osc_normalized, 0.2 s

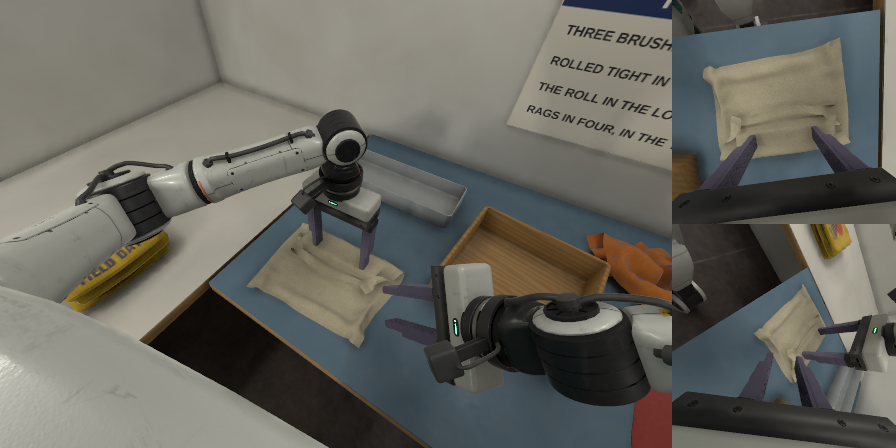R 375 43 90, 30 57 -76, 71 40 58, 40. L 480 183 31, 0 -1 -100, 13 99 -1, 100. Base. Head 25 48. Camera 141 33 522, 61 28 -74, 42 -91 0

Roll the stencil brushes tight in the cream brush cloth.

[0.000, 0.000, 0.000, 0.000, 0.000, 0.000, 0.38, 0.039, -0.003, 0.000, 0.000, 0.000, 0.000, -0.57, 0.000, 0.000, 0.000, 0.000, 0.000]
